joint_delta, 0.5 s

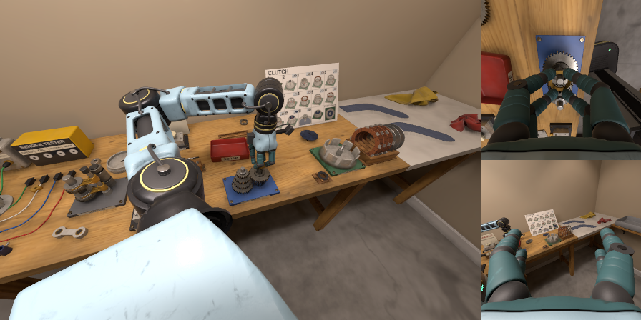R joints 17 58 58 119 -59 86 -92, 335 -338 1349, 67 74 -7, 73 -68 -9, 112, tips 19 -66 131, 19 66 131, -19 66 131, -19 -66 131. L joints 83 94 -73 131 -83 97 -67, 336 347 1011, 0 0 -100, -26 -97 0, 9, tips 20 11 131, 19 -15 131, -19 -12 131, -19 9 131. Torso joints 693. Base. Head 59 46. Camera 93 69 1395, 36 60 -72, 86 -51 0

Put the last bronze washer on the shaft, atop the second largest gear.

L485503488508480479499491t499494497i500510496m500510495r500490495 B500500500
